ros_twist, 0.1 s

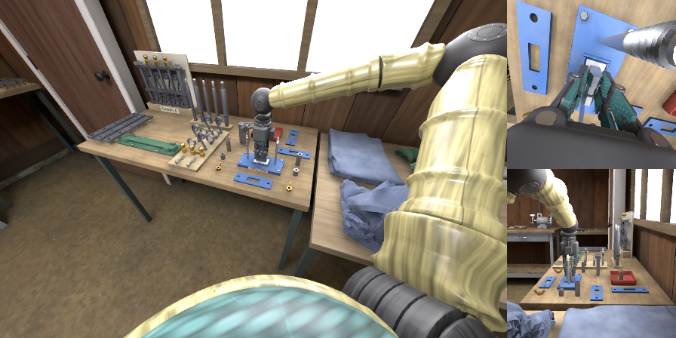R 669 -281 60, 0 0 -100, 76 -65 0, 22. Base. Head -21 42. Camera 128 -31 514, 69 -27 -67, -37 -93 0

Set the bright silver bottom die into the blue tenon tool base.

twist: {linear: {x: 0.000, y: 0.000, z: 0.000}, angular: {x: 0.00, y: 0.00, z: 0.00}}
gripper: {position: 0.037}
cmd_vel: {linear: {x: 0.000, y: 0.000}, angular: {z: 0.00}}
head: {pan: 0.00, tilt: 0.00}
